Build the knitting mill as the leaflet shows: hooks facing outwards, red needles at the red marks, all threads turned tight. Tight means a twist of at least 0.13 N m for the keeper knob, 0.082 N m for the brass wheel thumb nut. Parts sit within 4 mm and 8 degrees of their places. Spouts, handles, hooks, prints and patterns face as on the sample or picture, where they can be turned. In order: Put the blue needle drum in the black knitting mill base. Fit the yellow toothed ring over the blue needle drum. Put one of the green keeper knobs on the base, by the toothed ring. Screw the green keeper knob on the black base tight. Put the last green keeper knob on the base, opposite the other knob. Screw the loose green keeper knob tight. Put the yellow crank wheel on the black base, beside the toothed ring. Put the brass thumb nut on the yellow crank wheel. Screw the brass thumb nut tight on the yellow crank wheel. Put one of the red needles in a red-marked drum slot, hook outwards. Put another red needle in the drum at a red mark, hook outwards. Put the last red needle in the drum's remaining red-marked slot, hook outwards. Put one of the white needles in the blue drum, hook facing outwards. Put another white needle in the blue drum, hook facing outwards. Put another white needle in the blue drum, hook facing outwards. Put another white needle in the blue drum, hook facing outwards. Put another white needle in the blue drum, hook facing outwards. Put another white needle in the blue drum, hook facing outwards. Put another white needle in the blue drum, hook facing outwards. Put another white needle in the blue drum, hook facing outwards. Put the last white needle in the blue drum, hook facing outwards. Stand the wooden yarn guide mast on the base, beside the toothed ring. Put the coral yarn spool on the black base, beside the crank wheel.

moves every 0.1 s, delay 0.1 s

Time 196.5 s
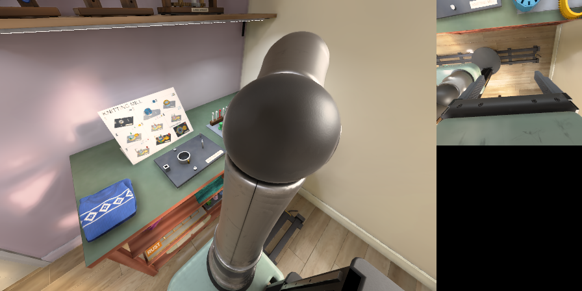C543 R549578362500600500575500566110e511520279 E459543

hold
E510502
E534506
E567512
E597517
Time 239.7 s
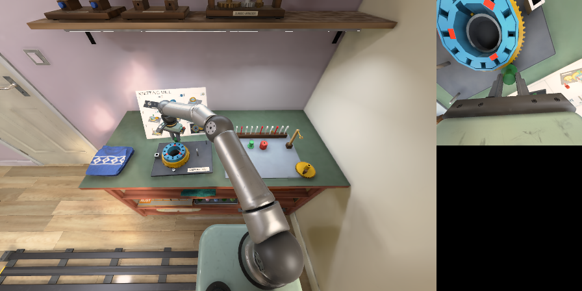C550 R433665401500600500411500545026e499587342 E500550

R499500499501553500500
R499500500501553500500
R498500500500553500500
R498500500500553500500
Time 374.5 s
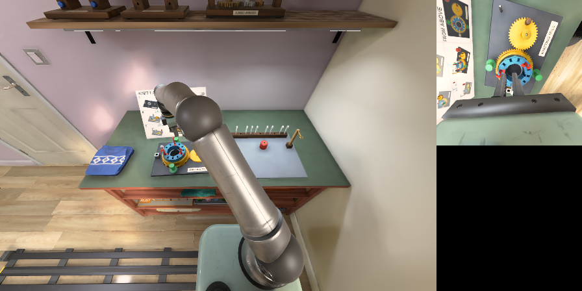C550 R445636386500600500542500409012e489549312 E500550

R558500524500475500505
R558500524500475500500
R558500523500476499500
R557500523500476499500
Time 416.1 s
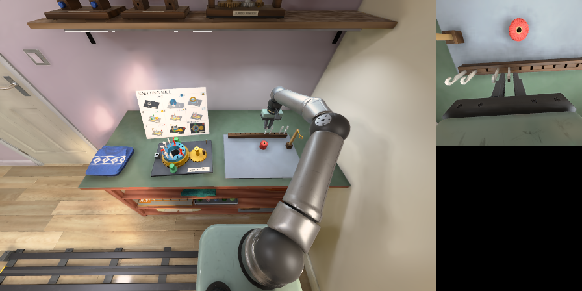C550 R574657420500600500400500496017e583576333 E500550

hold
hold
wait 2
R500490500
R500477500
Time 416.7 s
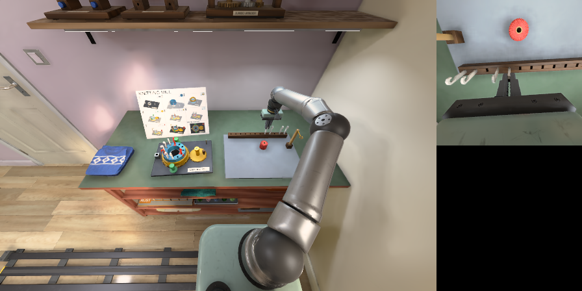C550 R574657420500600500400500496004e583576333 E500550

R497462498
R490453496500499500500e496481491
R476457490500497500500
R462467485500495500500
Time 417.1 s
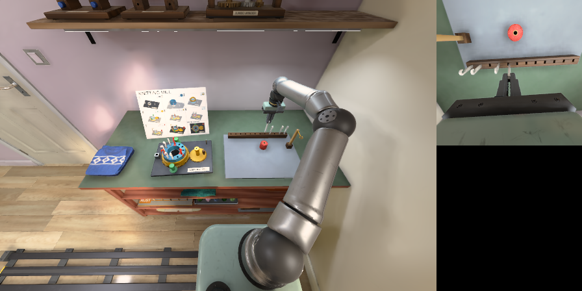C550 R572642419500600500400500495004e581569330 E500550

R451479481500494500500
R447489479499494500500
R446494478499494500500
R446495478500493500500
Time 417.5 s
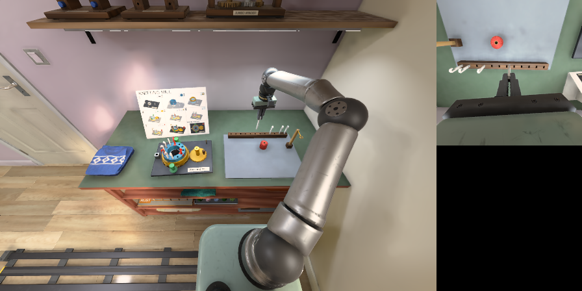C550 R553632411501600500401501487004e576558325 E500550

R446495478500493500500e487487496
R446495479500494501500
R446494479500494501500
R446494478499493500500
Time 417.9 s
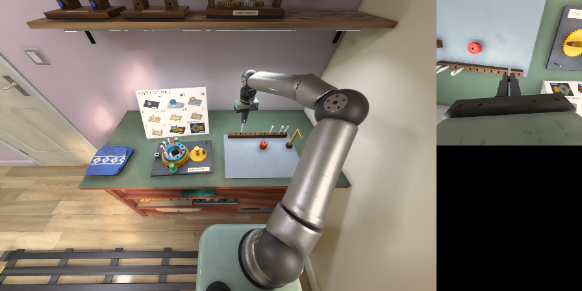C550 R529629402501600501403501477004e570551323 E500550

R446494478499493500500
R446494478500494501500
R446494478500494501500
R446495479500493500500
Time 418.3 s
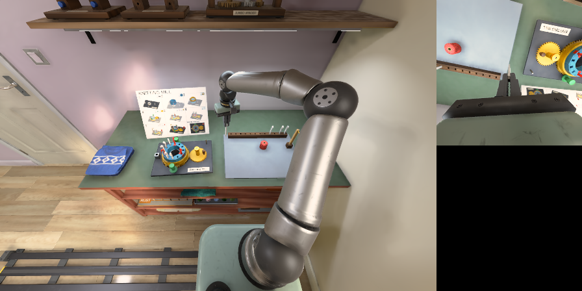C550 R505627392500600500405501467004e560547323 E500550

R446495479500493500500
R446494478500494500500e474501507
R446494478500494500500
R446494479500493501500
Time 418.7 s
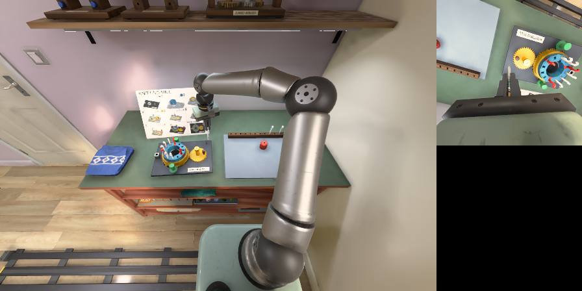C550 R481624382501600500409501458004e549546326 E500550

R446494478500493501500
R447497479500494500500
R450505480500494500500
R457514482500495500500
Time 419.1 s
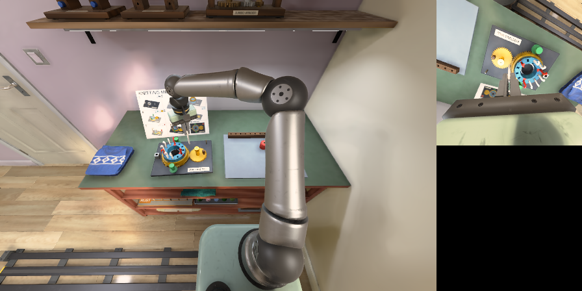C550 R457622372500600501414500449004e535547328 E500550

R470525488500496500500
R481533493
R491531497500499501500
R497524498
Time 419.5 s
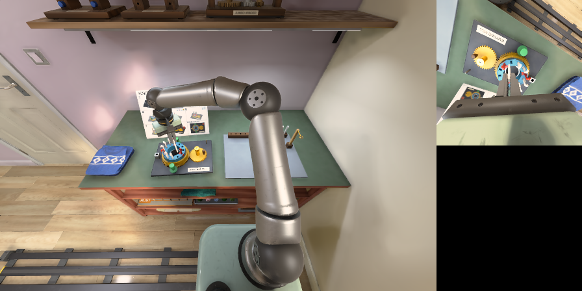C550 R443632367501600500417501444004e524553332 E500550

R500513500
R500504501
hold
hold
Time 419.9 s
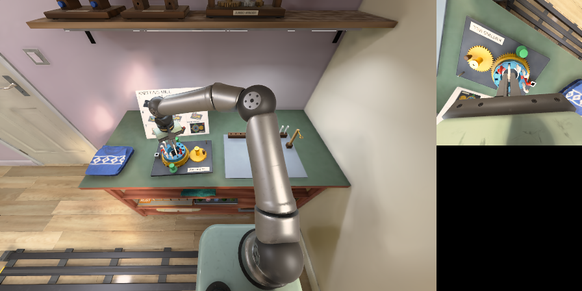C550 R442639366500600500417500444004e523555334 E500550

R500503500
R500507499
R500512500e500507505
R500515500e499508506
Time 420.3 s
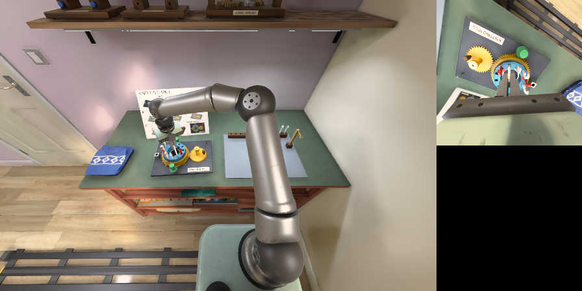C550 R442641366500600500417500444004e523556334 E500550

R500520500e498509506
R500523500
R500521500
R499516500
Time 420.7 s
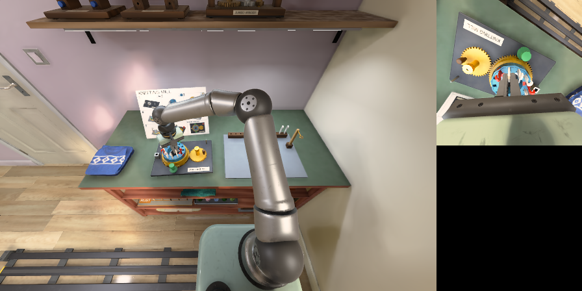C550 R442650366500600500417500444004e522559337 E500550

R500508500
R500503500
hold
hold
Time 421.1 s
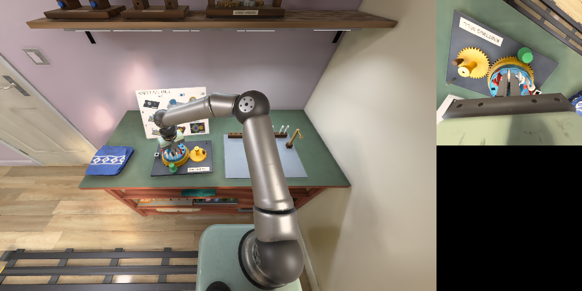C550 R442653366500600501417500444004e521561338 E500550

R500500500500500500510
R500500500500500500508
hold
R500492500
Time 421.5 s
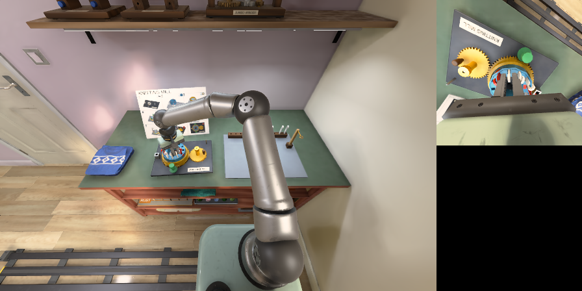C550 R442653366500600501417500444012e521561338 E500550

R501481500
R508468503500501500500
R519460507500502500500
R534467513500504500500
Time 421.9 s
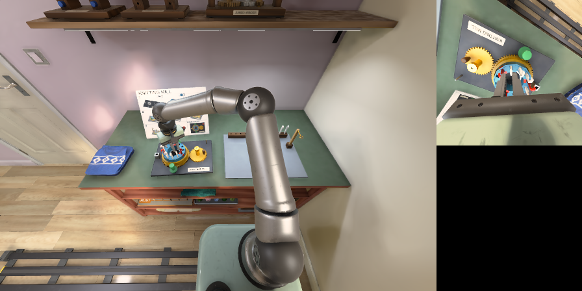C550 R445643367500600501417500445012e523557335 E500550

R548484518500506500500
R555496521499506500500e539492495
R557499521499506500500e538495495
R557500522500507500500e536496493
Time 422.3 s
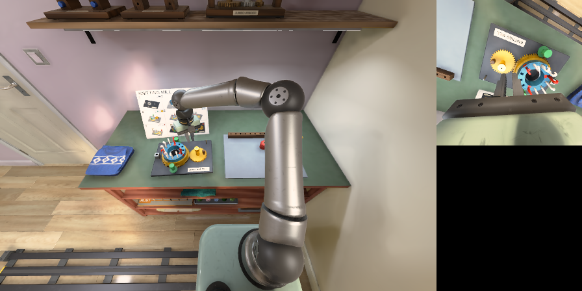C550 R466636375500600500412500452012e538551331 E500550

R556500521500507499500
R556500522500507499500
R557500522500506500500
R557500521500506500500
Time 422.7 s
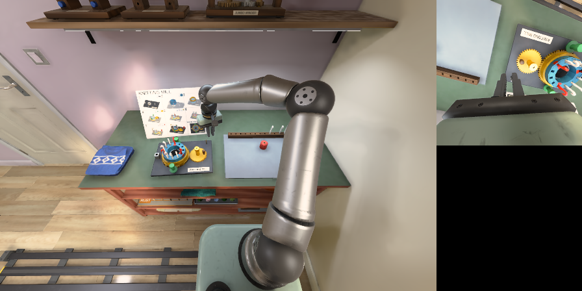C550 R491636385500600500408500461012e553549328 E500550

R557500521500507500505
R556500522500507500500
R557500522500507500500
R556500521500506499500e523509497
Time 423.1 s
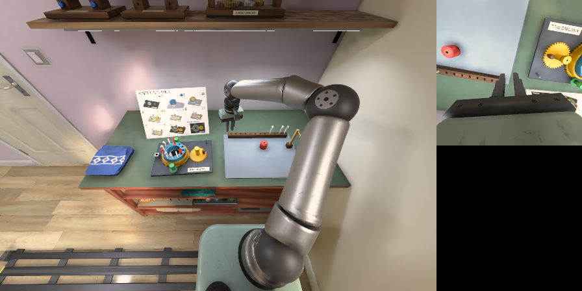C550 R516636395500600500404500471017e565550324 E500550

R556500521500506499500
R557500522500507500500
R557500521500507500500
R556500521500507500500
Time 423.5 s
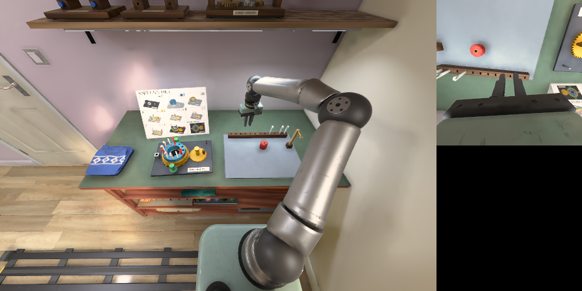C550 R541636404500600500402500481017e574554323 E500550

R556500522500506499500
R557500522500506499500
R557500522500507500500e515525507
R552507520501506500500e520534510
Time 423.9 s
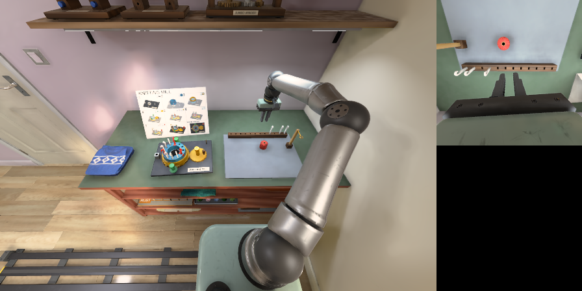C550 R566636414500600499400500490017e580561326 E500550

R544516517500505500500e521543511
R529521511500504499500e516537509
R513523505
R502516501
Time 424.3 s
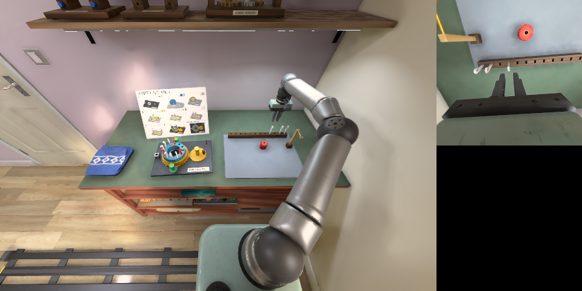C550 R582643420500600499400500498017e588578330 E500550

R500507500
hold
hold
R499506501
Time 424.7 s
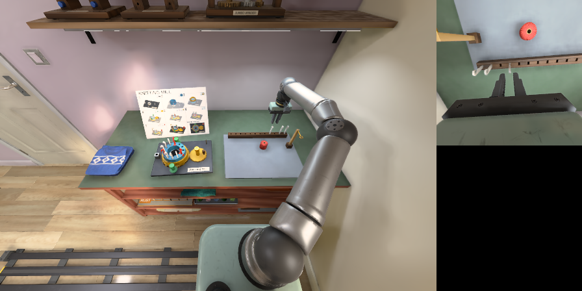C550 R583646420501600500400500497017e589580330 E500550

R499513501500499500500
R499519500
R499520500
R500518500
